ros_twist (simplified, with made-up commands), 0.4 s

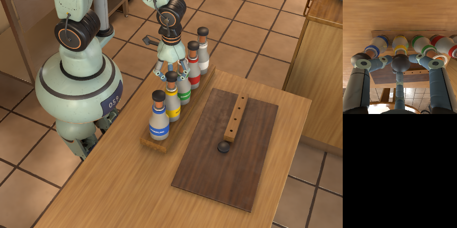R 321 45 255, 0 0 -100, 49 87 1, 44, tips 0 -28 145, 27 16 146, -27 15 146. Base. Camera 725 -801 1145, -28 59 -76, 90 44 1

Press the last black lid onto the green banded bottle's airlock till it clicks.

twist: {linear: {x: 0.129, y: -0.019, z: 0.038}, angular: {x: 0.00, y: -0.01, z: 0.23}}
gripper: {position: 0.056}
thumb: {thumb_x: 0.000, thumb_y: -0.016, thumb_z: 0.003}
index: {index_x: 0.006, index_y: 0.005, index_z: 0.003}
middle: {middle_x: -0.005, middle_y: 0.004, middle_z: 0.003}
cmd_vel: {linear: {x: 0.000, y: 0.000}, angular: {z: 0.000}}
